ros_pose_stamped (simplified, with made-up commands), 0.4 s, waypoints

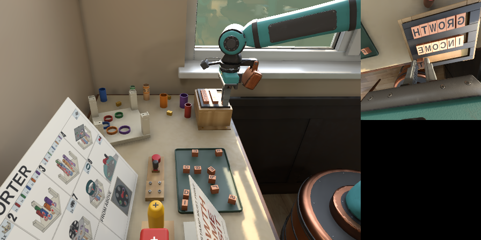R 641 -224 104, 0 0 -100, -1 -100 0, 18. Camera 871 588 572, -7 -82 -56, -100 6 3
pose: {position: {x: 0.6407, y: -0.2242, z: 0.1043}, orientation: {x: -1.000, y: 0.006, z: 0.002, w: 0.002}}
gripper: {position: 0.0178}

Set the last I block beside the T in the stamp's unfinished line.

pose: {position: {x: 0.6650, y: -0.1741, z: 0.1340}, orientation: {x: -0.995, y: -0.096, z: -0.008, w: 0.034}}
